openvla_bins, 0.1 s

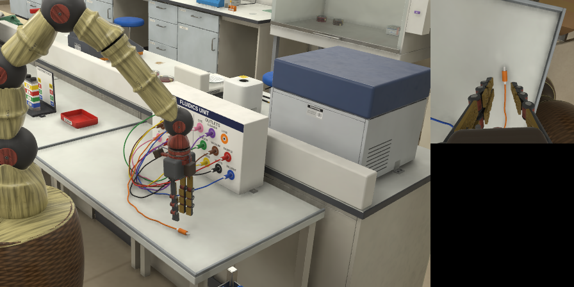R -102 199 1600, 0 93 37, -56 31 -77, 37. Base. Camera 889, 4 -92 -39

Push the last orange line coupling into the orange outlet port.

127 133 129 128 128 128 112 128 128 128
